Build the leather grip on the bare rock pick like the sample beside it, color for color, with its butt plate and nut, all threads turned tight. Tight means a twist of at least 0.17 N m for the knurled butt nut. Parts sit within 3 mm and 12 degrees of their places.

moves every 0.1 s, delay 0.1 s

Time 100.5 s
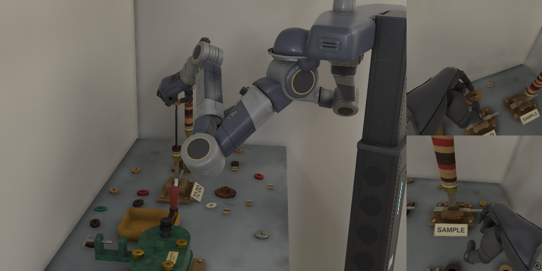C520 R517676722478587455411501545025t516519607i516574607m506544574r490541566l479539559e630639724 L482622651509586549598500482014t516473607i517435608m506455562r490457556l478458551e503629560

L501515499
L501521499t500496498
L501527499e521516494
L501531500e525518493
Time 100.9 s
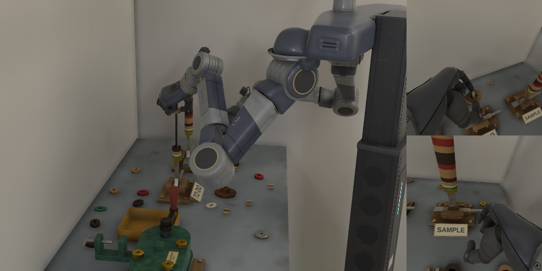C520 R517676722478587455411501545025t516519607i516574607m506544574r490541566l479539559e630639724 L482629651509586549598500482014t516473607i517435608m506455562r490457556l478458551e508633559

L501534499e529519495
L501536499e532519496
L501536500e531517497
L501531500
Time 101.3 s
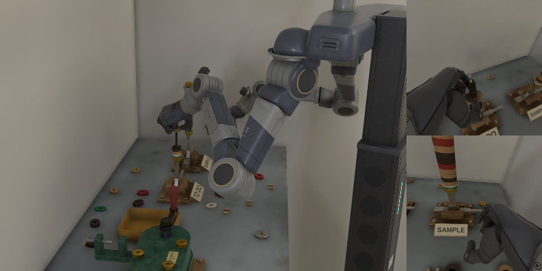C520 R517676722478587455411501545025t516519607i516574607m506544574r490541566l479539559e630639724 L482644651509586550598500482014t516473607i517435608m506455562r490457556l478458551e521642556

L501524499
L501515499
L501508499
hold
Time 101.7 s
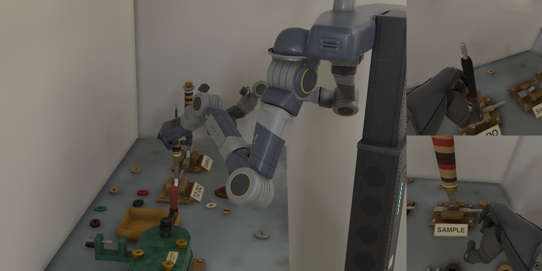C520 R517676722478587455411501545025t516519607i516574607m506544574r490541566l479539559e630639724 L482655651509586550598500482014t516473607i517435608m506455562r490457556l478458551e531646555

hold
hold
Lt500498499i501504499
Lt499500500i500501500
Lt500502500i500499500
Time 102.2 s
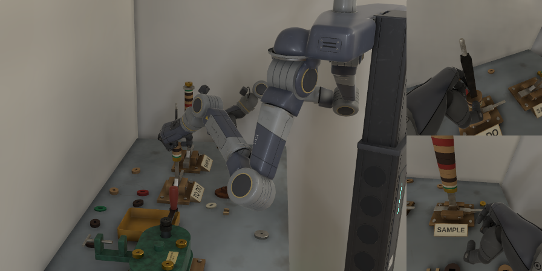C520 R517676722478587455411501545025t516519607i516574607m506544574r490541566l479539559e630639724 L482655651509586549598500482014t517473607i517434608m506455562r490457556l478458551e531646555

Lt499503501i499497500
Lt499505501i499496500
Lt499507500i499492499m500501503r500501502l500501501
Lt500504499m500501507r500500504l501503503
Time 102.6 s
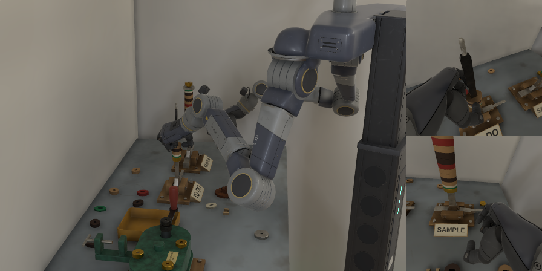C520 R517676722478587455411501545025t516519607i516574607m506544574r490541566l479539559e630639724 L482656651509586549598500482020t516478608i517431608m506455563r490457556l478458551e531646555

Lm500502507r500501504l500501504
Li500499500m500501507r500503504l500501503
Lm500500505r500502504l501501505
L500499499r500501505
